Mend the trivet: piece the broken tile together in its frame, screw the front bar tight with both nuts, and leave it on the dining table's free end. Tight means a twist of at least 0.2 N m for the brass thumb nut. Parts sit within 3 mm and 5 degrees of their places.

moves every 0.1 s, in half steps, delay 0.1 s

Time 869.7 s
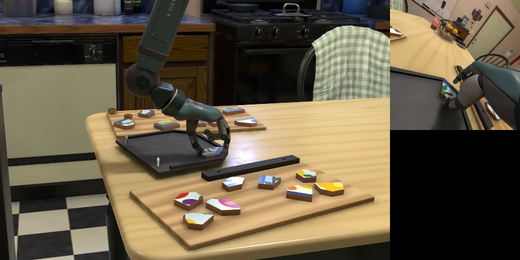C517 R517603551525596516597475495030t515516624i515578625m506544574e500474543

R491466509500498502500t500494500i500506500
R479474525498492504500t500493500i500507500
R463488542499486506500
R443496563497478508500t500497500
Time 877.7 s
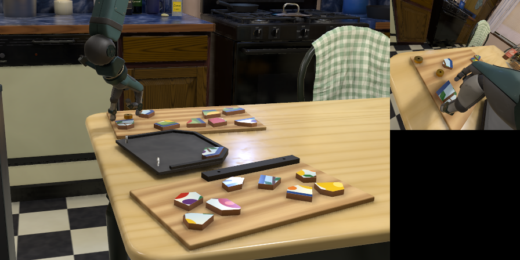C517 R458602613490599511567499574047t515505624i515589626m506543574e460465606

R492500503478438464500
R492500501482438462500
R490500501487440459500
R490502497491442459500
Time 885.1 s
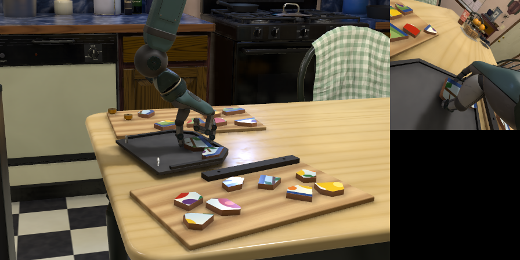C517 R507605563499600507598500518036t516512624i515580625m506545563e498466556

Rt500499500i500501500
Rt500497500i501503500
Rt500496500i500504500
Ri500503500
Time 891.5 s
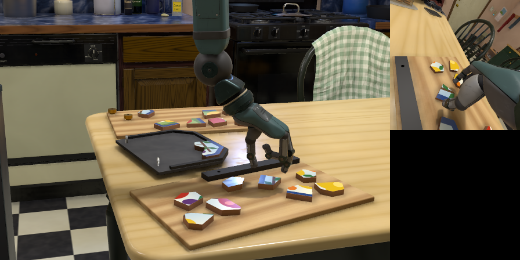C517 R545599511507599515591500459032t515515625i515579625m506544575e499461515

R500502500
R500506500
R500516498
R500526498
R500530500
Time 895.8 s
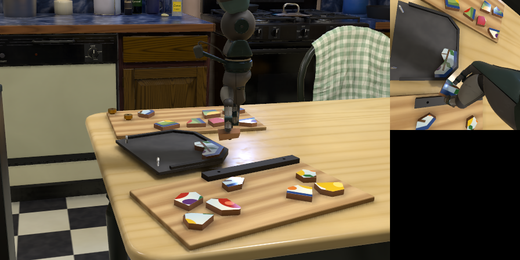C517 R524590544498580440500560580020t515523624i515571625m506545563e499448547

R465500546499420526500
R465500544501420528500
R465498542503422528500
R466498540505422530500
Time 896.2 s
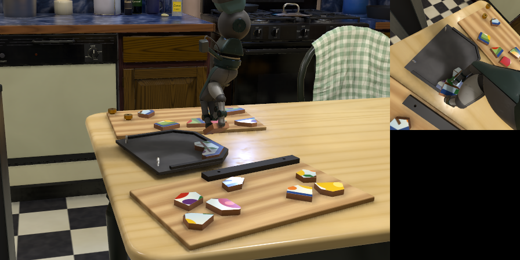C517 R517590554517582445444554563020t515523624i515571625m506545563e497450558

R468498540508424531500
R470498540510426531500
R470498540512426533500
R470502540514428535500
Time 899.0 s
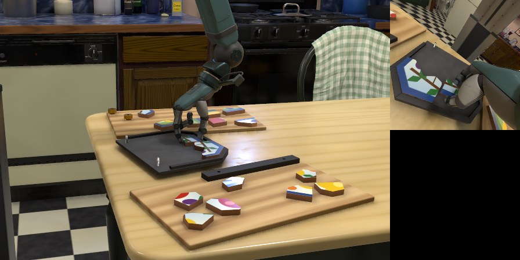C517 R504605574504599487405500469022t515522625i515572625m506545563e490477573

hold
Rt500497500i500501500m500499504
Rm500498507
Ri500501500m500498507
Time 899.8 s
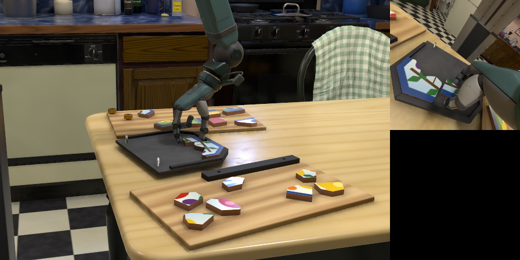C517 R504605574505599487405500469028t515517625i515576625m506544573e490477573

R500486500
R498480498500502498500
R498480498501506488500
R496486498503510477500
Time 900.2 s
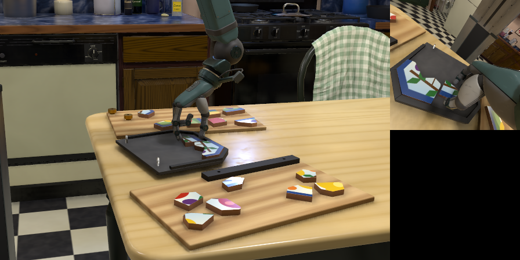C517 R504603574506599486405502470028t515517625i515576625m506544574e490471573

R494490497505516469500
R492492497504520467500
R494500499502516478500
R498510498501508490500
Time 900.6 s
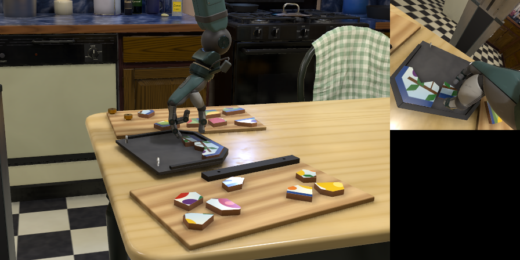C517 R503601574526596487404523482028t515517625i515576625m506544574e490461575

R500516498
R500514498
R500508500
hold
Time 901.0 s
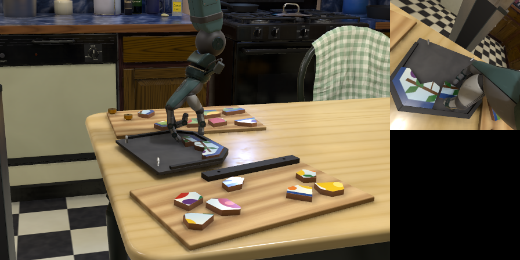C517 R503603574528595487405525484028t515517625i515576625m506544574e490463575

hold
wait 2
R502500498500502500500
R504500498
R506500497
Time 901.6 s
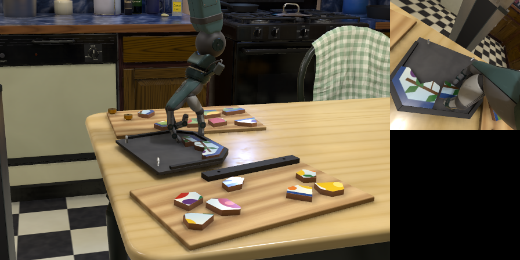C517 R503604574528595487405526485028t515517625i515576625m506544574e490463574

R506500497
R510500501500502500500
R516500502
R523500503500502500500
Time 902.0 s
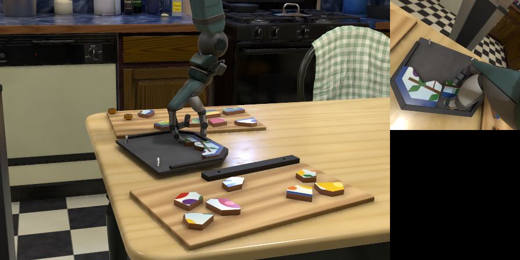C517 R505604573527595486404525486028t515517625i515576625m506544574e491464573

R525500503500502500500
R519498504
R512500503
R506500501
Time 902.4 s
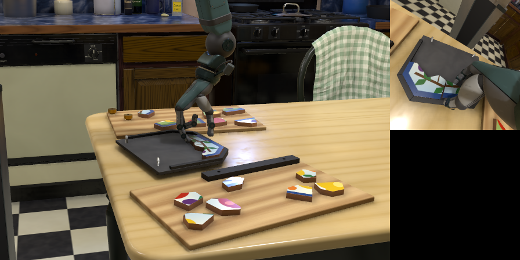C517 R509603574527595486404525487028t515517625i515576625m506544574e491466572

hold
hold
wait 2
R500496500
R500492500
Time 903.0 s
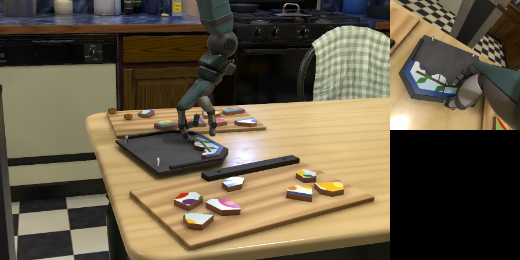C517 R510603574527595486404525487028t515517625i515576625m506544574e491466572

R500486502500502500500
R503484506498502500500
R509488523496506498500
R512494539492510499500
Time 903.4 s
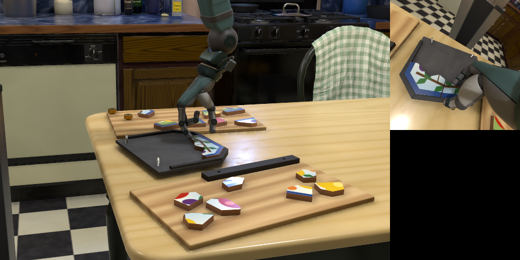C517 R510601575527595485404525488028t515517625i515576625m506544574e491464574

R513500545490510499500
R515502543490510499500
R509508527
R505514509498504500500
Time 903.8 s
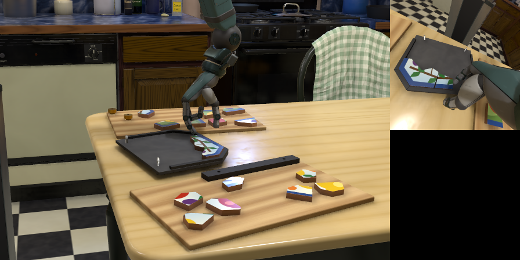C517 R513601584526594476404526493028t515517625i515576625m506544574e488470578

R502516500
R502512498
R500506500
R500502500
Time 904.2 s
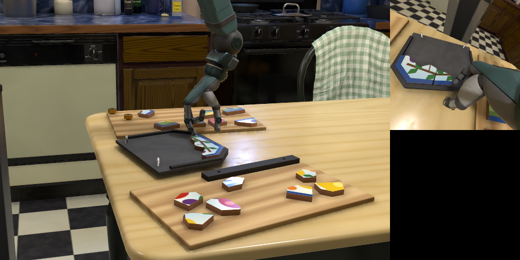C517 R514603584526593476403525494028t515517625i515576625m506544574e487473578

hold
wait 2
R500500498
R502500496
R503500494500502500500
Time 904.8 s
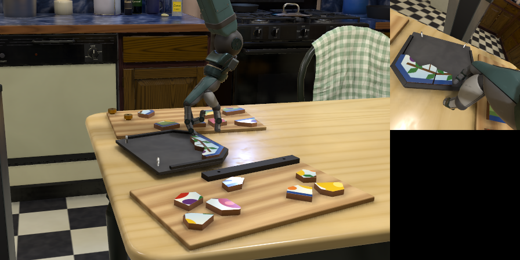C517 R514604584526593476403525494028t515517625i515576625m506544574e488473577

R503500494
R503500494500502500500
R506500495
hold
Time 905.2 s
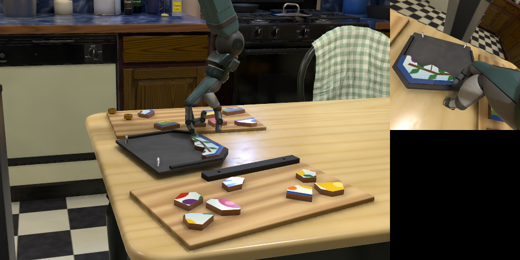C517 R514604583526593475403525495028t515517625i515576625m506544574e488474576

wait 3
Ri500499500
hold
hold
R500492500
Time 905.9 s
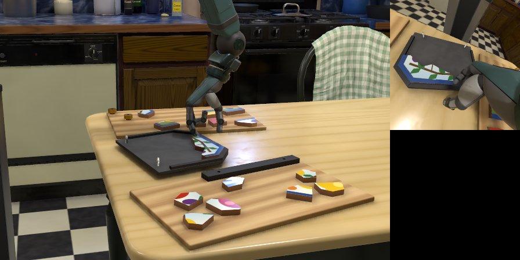C517 R515604583526593475403525495028t515517625i515576625m506544574e488474576

R500480500500502498500
R498460502500506496500
R495448507497510492500t501494500i500505500
R490454515496524482500t501491500i500510500
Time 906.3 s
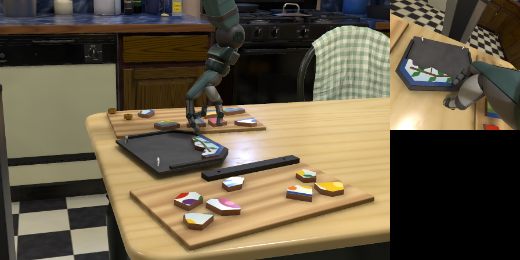C517 R514596583528592474404528499030t515516625i515577625m506544574e489465577

R483470524493536475500
R474486535495544470500
R468496542499546470500t500498500
R467502544501548470500
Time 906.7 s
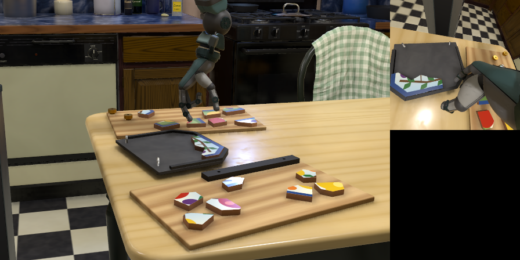C517 R509592590536585461416548525041t515508625i515586625m506544574e484455583

R467502544505550471500
R469502544507552473500
R471500544509552477500
R469500544512552479500
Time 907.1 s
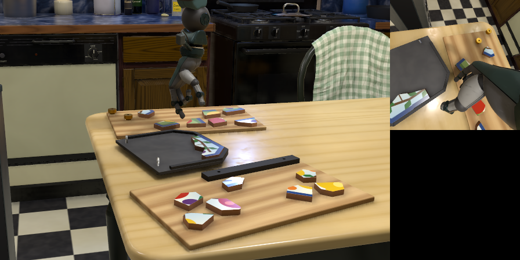C517 R502592600535580451442560555042t515508625i515586625m506544574e479452590

R469498544516552480500
R469498544518554482500
R469498544521554486500
R471498544523554487500
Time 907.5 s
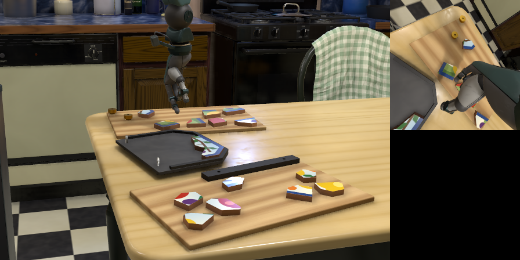C517 R495592609526582449477556579042t515508625i515586625m506544574e474448595

R469498544525556491500
R468498542527556493500
R468498542530554497500
R468498542532554498500
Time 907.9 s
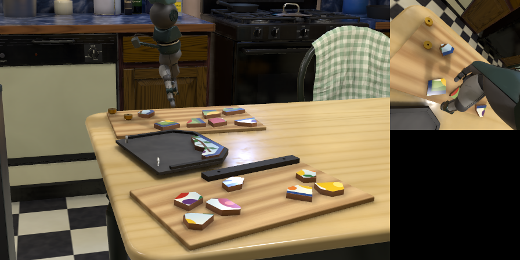C517 R488592619511590459515539591042t515508625i515586625m506544574e469447598

R468498540532554502500
R468498538535554504500
R466500540537552508500
R466500538537550510500
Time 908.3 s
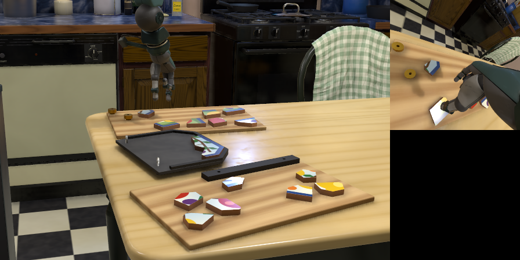C517 R481592628496598482550518585042t515508625i515586625m506544574e465447601

R468500536540548512500
R468504536540546516500
R468510536542546517500
R473524529542544519500
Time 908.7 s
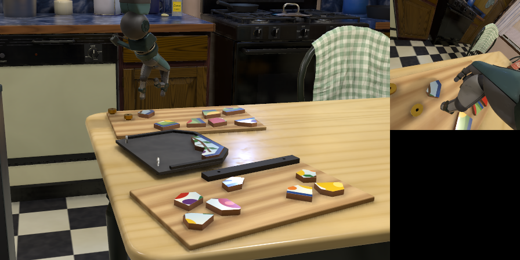C517 R474593637484598515575502566042t515508625i515586625m506544574e461453605

R476536523541540522500
R483534514532532518500
R491524507521520512500
R496512502511510505500
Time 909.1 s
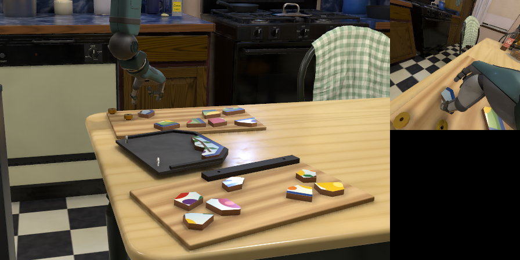C517 R470599642478588541588500547042t515508625i515586625m506544574e459466606

R500504500
hold
R500500500500500500500
R500500500
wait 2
R500502500
R500506500
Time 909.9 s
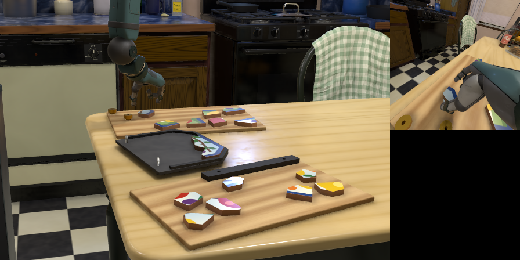C517 R470599642478588543589500545042t515508625i515586625m506544574e459467606

R500516498
R500526498
R500532498
R502528500
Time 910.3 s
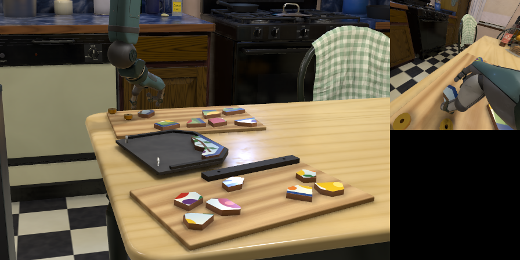C517 R470604642478588543589500545042t515508625i515586625m506544574e459472606

R502520498t500504500i500495500
R500510498t500502500i500498500
R500504500t500504500i500495500
Rt499500500i500501500
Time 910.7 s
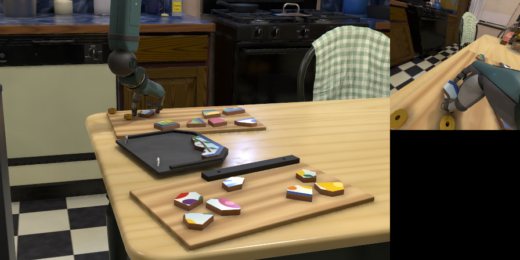C517 R470607642478588543589500545038t515510625i515583625m506544574e459475605

hold
R500500498t500503500i500495500
Ri500495500
Rt500504500i500495500
Rt500504500i500495500
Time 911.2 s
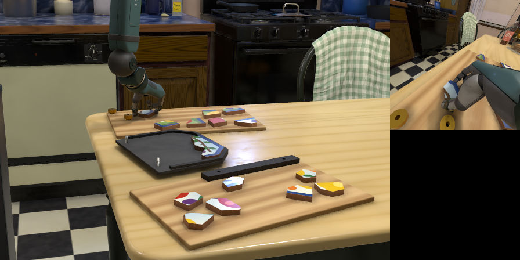C517 R470607642478588543589500545034t516513625i515579625m506544574e459475605

Ri500495500
Rt500502500i500498500
Rt500507499i501494499m500500498
Rt500513498i501489498m500500497
Rt500513498i501488498m500500497
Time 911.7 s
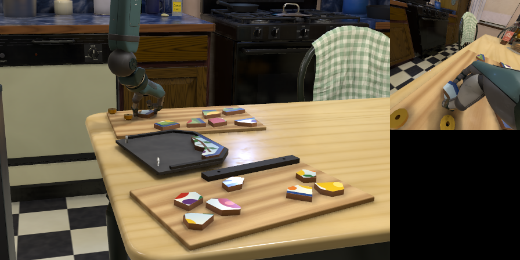C517 R470607642478588543589500545031t516514624i515576625m506544572e459475605

Rt500514498i501486498m500500497
Rm500500497
Rm500500497
Rm500500497
hold
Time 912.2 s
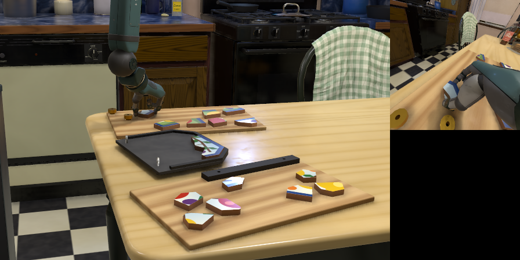C517 R470607642478588543589500545030t515515624i515576625m506544567e459475605

R500500500496496498500t501514498m500500497
R500498502489488493500
R499498506478474486500m500500497
R499498508469460479500
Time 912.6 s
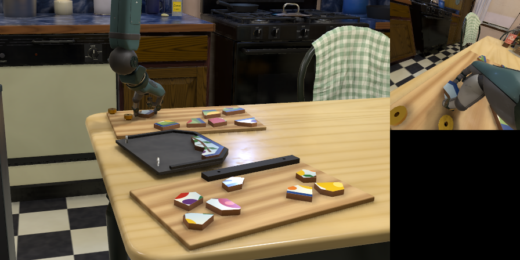C517 R470607642479592534584499554030t516515624i515576626m506544564e458472606

R497498508467450474500
R495498507468446469500
R494498505472442467500
R494500505474440465500
